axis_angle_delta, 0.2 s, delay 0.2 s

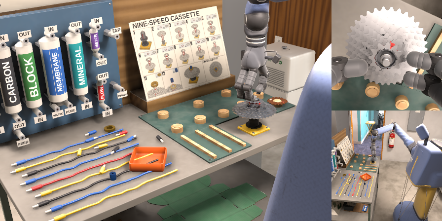R 584 -497 945, 0 1 -100, -10 99 1, 48, tips 0 -36 158, 15 35 161, -15 34 160. Camera -172 675 1521, 65 -64 -41, -72 -69 -5

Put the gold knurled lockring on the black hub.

position: 5.8 4.8 3.0; rotation: -0.89 0.41 0.18 0.1; gripper: 4.8; thumb: 0.0 0.0 0.0; index: 0.0 0.0 0.0; middle: 0.0 0.0 0.0
